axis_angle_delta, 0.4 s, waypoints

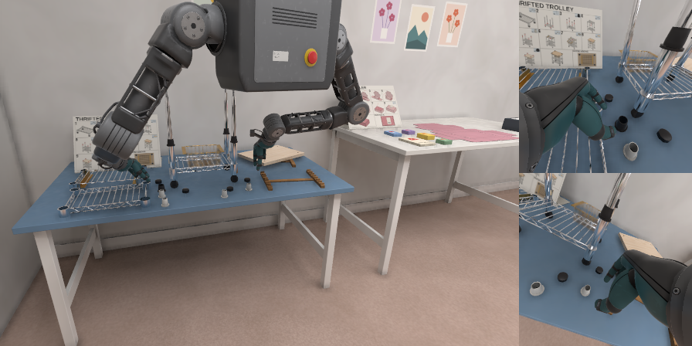R 262 -115 130, 6 12 -99, 94 -34 1, 25, tips 15 19 124, 15 75 126, 6 44 74, -10 40 66. L 490 293 77, -10 -61 -79, -99 17 -1, 25, tips 15 -19 124, 15 -74 125, 6 -44 74, -10 -40 66. Base. Camera -744 535 529, 78 -52 -34, -55 -84 2

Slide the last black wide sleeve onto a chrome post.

right position: 0.0 0.0 0.0; gripper: 2.5; thumb: 0.0 0.0 0.0; index: 0.0 0.0 0.0; middle: 0.0 0.0 -0.1; ring: 0.0 0.0 -0.1
left position: -0.1 -4.2 -3.5; gripper: 2.5; thumb: 0.0 0.0 0.1; index: 0.0 0.0 0.0; middle: 0.0 0.0 0.0; ring: 0.0 0.0 0.0
base: 0.0 0.0 0.0
